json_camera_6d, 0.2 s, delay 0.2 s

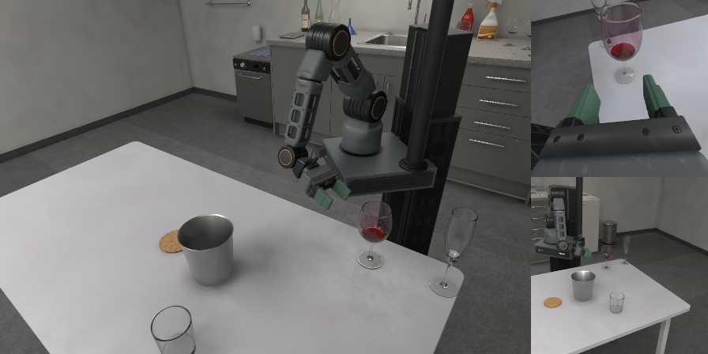R 196 58 956, 60 63 -49, -77 29 -57, 64. Camera 1433, -6 -85 -52
{"arm": {"position": [0.196, 0.058, 0.956], "rotation": [0.218, -0.718, -0.662, -0.772, 0.288, -0.567], "gripper": 0.064}}

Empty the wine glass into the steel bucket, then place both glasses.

{"arm": {"position": [0.220, 0.121, 0.968], "rotation": [0.045, -0.768, -0.638, -0.863, 0.292, -0.412], "gripper": 0.064}}
